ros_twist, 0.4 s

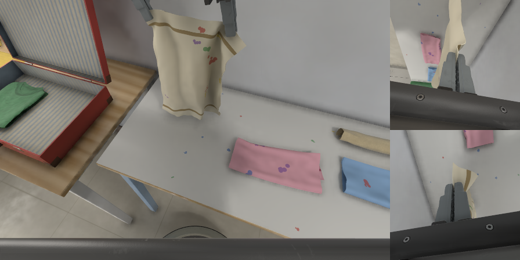R 528 -76 362, -3 -27 -96, -94 35 -7, 2. L 596 110 362, -8 -40 -91, 94 -35 7, 2. Base. Head 0 55. Camera 122 0 567, 57 0 -82, 0 -100 0

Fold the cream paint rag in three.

right_twist: {linear: {x: -0.008, y: -0.023, z: -0.001}, angular: {x: 0.00, y: 0.00, z: 0.00}}
right_gripper: {position: 0.003}
left_twist: {linear: {x: 0.000, y: 0.000, z: 0.000}, angular: {x: 0.00, y: 0.00, z: 0.00}}
left_gripper: {position: 0.003}
cmd_vel: {linear: {x: 0.000, y: 0.000}, angular: {z: 0.000}}
head: {pan: 0.00, tilt: 0.00}
